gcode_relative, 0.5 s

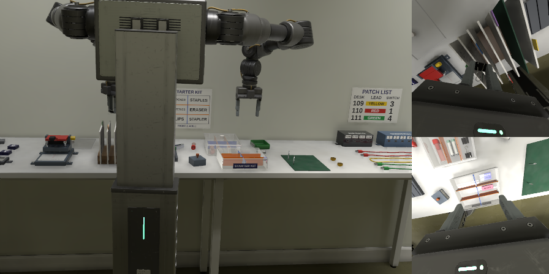R 441 -391 1034, 0 0 -100, 12 -99 0, 81. L 452 221 1023, 0 0 -100, -62 -79 0, 25. Base. Camera -1426 -158 1431, 96 -2 -27, -1 -100 4

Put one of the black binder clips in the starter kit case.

T1 G91 G1 X-0.8 Y-0.4 Z0.2
T2 G91 G1 X0.0 Y0.0 Z0.0 A0.0 B0.0 C0.0 S18.7
M100 (base) 0.0 0.0 -4.4
